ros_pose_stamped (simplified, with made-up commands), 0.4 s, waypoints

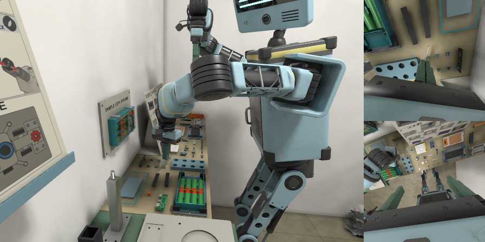R 365 21 446, 0 0 -100, 0 -100 0, 110. L 455 211 61, 2 2 -100, 93 -36 2, 1. Base. Camera 299 941 458, 12 -94 -31, -99 -14 3
right_pose: {position: {x: 0.3647, y: 0.0206, z: 0.4455}, orientation: {x: 1.000, y: 0.000, z: 0.000, w: 0.000}}
right_gripper: {position: 0.1100}
left_pose: {position: {x: 0.4554, y: 0.2107, z: 0.0607}, orientation: {x: -0.824, y: -0.566, z: -0.014, w: 0.000}}
left_gripper: {position: 0.0009}
base: {forward: 0.0000, left: 0.0000, turn_left: 0.000}

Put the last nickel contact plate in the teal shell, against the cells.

right_pose: {position: {x: 0.3645, y: 0.0207, z: 0.4457}, orientation: {x: 1.000, y: 0.000, z: 0.001, w: 0.000}}
left_pose: {position: {x: 0.3908, y: 0.2572, z: 0.0730}, orientation: {x: -0.958, y: -0.287, z: -0.026, w: 0.001}}
left_gripper: {position: 0.0000}
